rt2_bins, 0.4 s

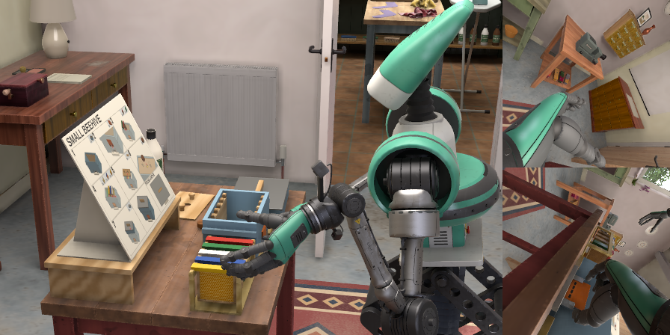R 443 -83 45, 96 10 -27, -10 99 0, 40, tips 15 9 124, 15 84 125, 6 44 74, -10 40 66, -22 40 59. L 356 537 334, 98 -5 -17, 2 -92 39, 96, tips 15 12 123, 21 -106 124, 4 -106 125, -13 -107 122, -28 -104 102. Base. Camera -2 1733 952, 25 -90 -36, -96 -26 0

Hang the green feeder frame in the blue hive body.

0 109 127 158 128 128 128 147 128 128 128 128 128 128 128 128 128 128 128 128 128 128 128 128 128 128 128 128 128 0 128 128 128 128 128 128 128 128 128 128 128 128 128 128 128 128 128 128
